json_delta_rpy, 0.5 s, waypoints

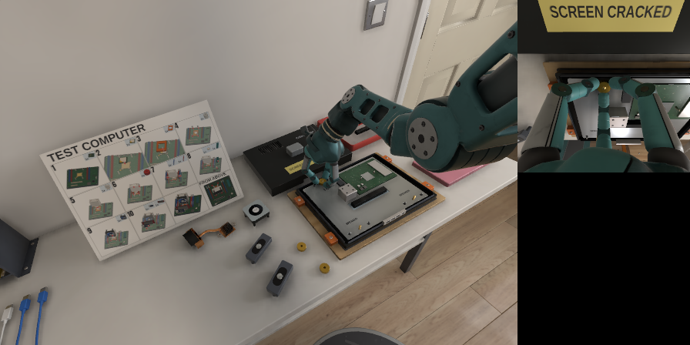R 409 268 41, 0 0 -100, 31 -95 0, 19, tips 0 -17 153, 16 9 153, -15 9 153. Base. Camera -113 183 559, 65 36 -67, 37 -92 -13

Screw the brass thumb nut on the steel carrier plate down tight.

{"arm": {"position": {"x": 0.3, "y": -0.2, "z": 0.2}, "rotation": {"roll": 0.0, "pitch": 0.0, "yaw": -0.5}, "grip": 0.06, "thumb": {"thumb_x": 0.0, "thumb_y": 25.1, "thumb_z": -15.1}, "index": {"index_x": -29.3, "index_y": -16.9, "index_z": -21.3}, "middle": {"middle_x": 30.4, "middle_y": -17.4, "middle_z": -22.9}}, "base": {"forward": -0.2, "left": 0.0, "turn_left": 0.0}}
